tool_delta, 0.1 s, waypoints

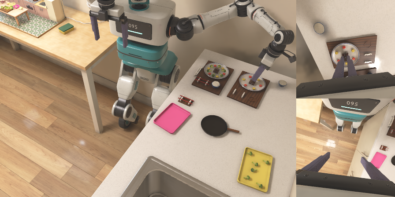R -164 713 1015, 0 100 0, 92 0 -40, 128. L 527 934 1016, -17 98 11, -54 0 -84, 12. Base. Camera 991, 0 73 68, 100 0 0

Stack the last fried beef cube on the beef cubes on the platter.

R500500500 L503500507500500500499 B500500500
